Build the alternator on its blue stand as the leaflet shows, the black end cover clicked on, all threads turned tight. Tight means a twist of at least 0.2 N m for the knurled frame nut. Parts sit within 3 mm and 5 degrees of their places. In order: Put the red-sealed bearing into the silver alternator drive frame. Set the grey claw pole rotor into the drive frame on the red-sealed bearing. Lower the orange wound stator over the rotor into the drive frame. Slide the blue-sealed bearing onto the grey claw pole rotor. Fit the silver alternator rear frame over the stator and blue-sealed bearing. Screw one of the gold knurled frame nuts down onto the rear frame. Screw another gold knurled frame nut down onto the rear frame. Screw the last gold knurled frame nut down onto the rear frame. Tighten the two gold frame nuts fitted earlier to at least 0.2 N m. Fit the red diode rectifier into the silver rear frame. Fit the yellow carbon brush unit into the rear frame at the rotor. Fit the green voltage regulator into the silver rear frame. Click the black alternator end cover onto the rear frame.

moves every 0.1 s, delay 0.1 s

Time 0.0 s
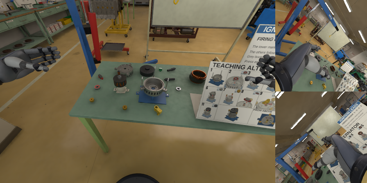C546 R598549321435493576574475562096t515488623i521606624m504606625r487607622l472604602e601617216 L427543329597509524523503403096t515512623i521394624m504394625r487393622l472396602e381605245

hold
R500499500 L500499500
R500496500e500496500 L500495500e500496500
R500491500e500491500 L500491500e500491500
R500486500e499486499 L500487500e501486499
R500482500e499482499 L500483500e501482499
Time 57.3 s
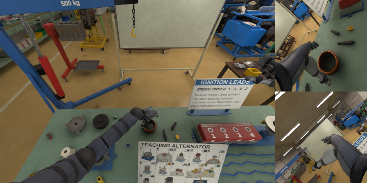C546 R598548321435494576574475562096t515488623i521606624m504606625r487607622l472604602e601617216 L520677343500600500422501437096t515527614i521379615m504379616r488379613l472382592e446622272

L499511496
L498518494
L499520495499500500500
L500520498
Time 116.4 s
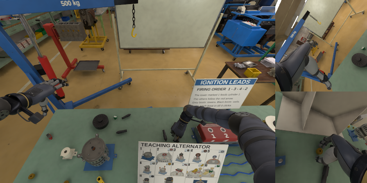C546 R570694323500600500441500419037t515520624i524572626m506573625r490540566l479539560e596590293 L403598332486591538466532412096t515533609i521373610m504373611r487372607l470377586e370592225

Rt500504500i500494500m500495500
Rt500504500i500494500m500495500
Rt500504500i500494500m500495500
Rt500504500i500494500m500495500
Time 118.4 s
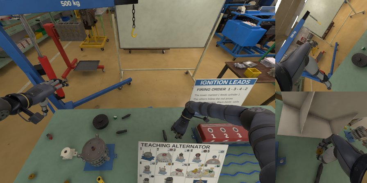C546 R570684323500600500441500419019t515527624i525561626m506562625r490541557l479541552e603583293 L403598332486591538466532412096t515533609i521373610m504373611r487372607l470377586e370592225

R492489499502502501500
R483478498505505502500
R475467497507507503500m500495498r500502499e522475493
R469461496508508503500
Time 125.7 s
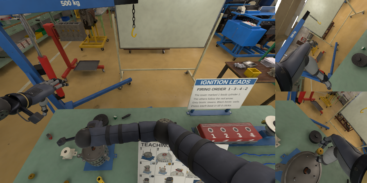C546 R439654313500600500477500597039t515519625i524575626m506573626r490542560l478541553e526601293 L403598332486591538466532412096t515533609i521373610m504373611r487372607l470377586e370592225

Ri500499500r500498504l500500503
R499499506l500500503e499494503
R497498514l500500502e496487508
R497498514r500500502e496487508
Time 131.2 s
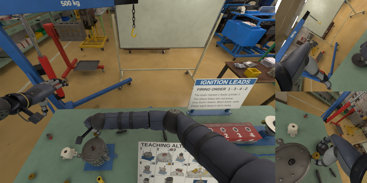C546 R435653318500600500419500559051t514508625i524574626m506574626r490540566l479539560e536596300 L403598332486591538466532412096t515533609i521373610m504373611r487372607l470377586e370592225

R496500495t503514500
R493500495t505514499
R491500496t507514499
R490499497t509516499
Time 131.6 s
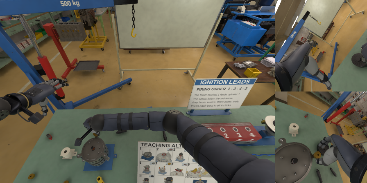C546 R435654317500600500419500559046t510513625i524574626m506574626r490540566l479539560e534596300 L403598332485591538465532412096t515533609i521373610m504373611r487372607l470377586e370592225

R490499498t510518498
R489499500t510521498 L498501500500500499500
R489500503t508524497
R491500506t503525496
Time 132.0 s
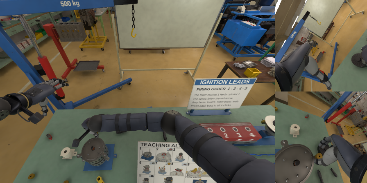C546 R432654316500600500419500559049t518510625i524574626m506574626r490540566l479539560e532596299 L403598332486591539466532412096t515533609i521373610m504373611r487372607l470377586e370592225

R495500509t497518496
R498500507t496505499
R500500505t495491502
R501499504t496486503
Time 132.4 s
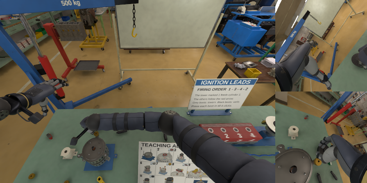C546 R431654317500600500419500559024t520535621i524574626m506574626r490540566l479539560e531595298 L404598331486591538466532412096t515533609i521373610m504373611r487372607l470377586e371592225

R501499504t497488502
R503501505t496487502
R505501505t496487502
R508501505t495487502
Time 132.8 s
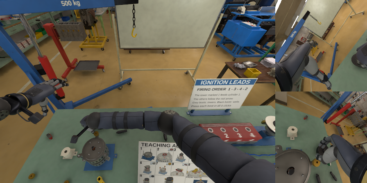C546 R430653319499600500419500559032t518527623i524574626m506574626r490540566l479539560e531595299 L404598332486591538466532412096t515533609i521373610m504373611r487372607l470377586e371592225

R510502504t494486501
R510502502t494484501
R510502500t495482501
R509502497t497482501
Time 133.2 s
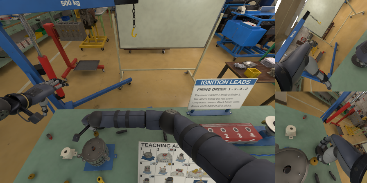C546 R432653321500600500419499559032t514527624i524574626m506574626r490540566l479539560e532595299 L404598331486591538466532412096t515533609i521373610m504373611r487372607l470377586e371592225

R507502495t501483501
R505501494t504489500
R503500494t505496500 L500499499
R502500495t505502500
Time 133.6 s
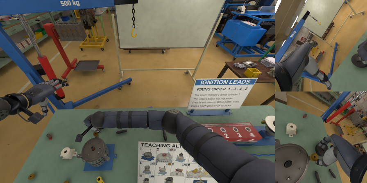C546 R434654320500600500419500559049t510510625i524574626m506574626r490540566l479539560e535596300 L403598331486591538466532412096t515533609i521373610m504373611r487372607l470377586e370592225

R501500495t504505500
R500500495t504508500
R499500494t504509500e499498501
R498500494t505510500
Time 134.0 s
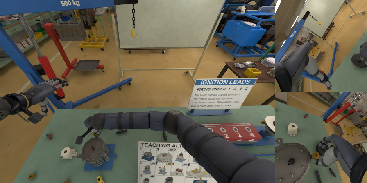C546 R435654318500600500419500559049t513509624i524574626m506574626r490540566l479539560e536596299 L403598331486591538466532412096t515533609i521373610m504373611r487372607l470377586e370592225

Rt505511500
Rt506511500
Rt506513500
Rt507513499
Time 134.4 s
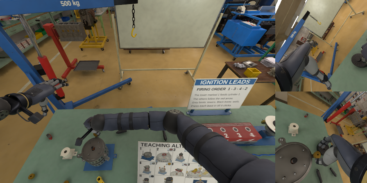C546 R435654317500600500419500559046t512513625i524574626m506574626r490540566l479539560e535596300 L403598332486591538466532412096t515533609i521373610m504373611r487372607l470377586e370592225

R496499499t507514499
R494499498t508515499
R492499496t508516498
R490499496t509517498
R489499497t509519498
R489499500t509521497
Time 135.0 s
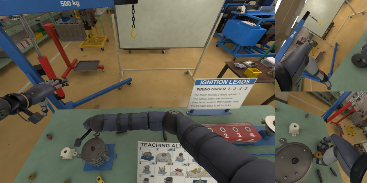C546 R435654316501600500419500559046t513513625i524574626m506574626r490540566l479539560e534596300 L403598332486591538466532412096t515533609i521373610m504373611r487372607l470377586e370592225

R490500503t504523496
R493500506t498519496
R496500507t496509498
R498499505t495499501
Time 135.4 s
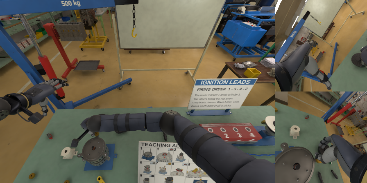C546 R432654316500600500419500559026t522533622i524574626m506574626r490540566l479539560e533596299 L404598332486591538466532412096t515533609i521373610m504373611r487372607l470377586e371592225

R499499504t495488503
R499500504t495486503
R500501505t495486502
R502501506t495486502
